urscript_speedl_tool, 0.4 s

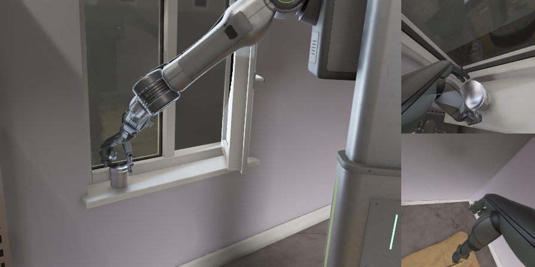R 1063 119 1500, 0 100 -1, 15 1 99, 114, tips 18 -13 147, 25 124 148, 5 125 149, -15 125 145, -33 123 122. L -308 548 1394, 1 100 2, 88 0 -48, 96, tips 18 2 148, 28 -113 149, 8 -112 149, -12 -48 76, -25 -47 69. Camera 635, 1 28 96, 100 -4 0

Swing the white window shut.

speedl(in_tool([0.000, 0.000, 0.000, 0.00, 0.00, 0.00]), a=5) # right
rq_move(0) # right
set_thumb([0.000, 0.000, 0.000]) # right
set_index([0.000, 0.000, 0.000]) # right
set_middle([0.000, 0.000, 0.000]) # right
set_ring([0.000, 0.000, 0.000]) # right
set_little([0.000, 0.000, 0.000]) # right
speedl(in_tool([0.000, 0.003, -0.031, 0.00, 0.00, 0.00]), a=5) # left
rq_move(40) # left
set_thumb([0.000, 0.000, 0.000]) # left
set_index([0.000, 0.000, 0.000]) # left
set_middle([0.000, 0.000, 0.000]) # left
set_ring([0.000, 0.000, 0.005]) # left
set_little([-0.001, 0.000, 0.003]) # left
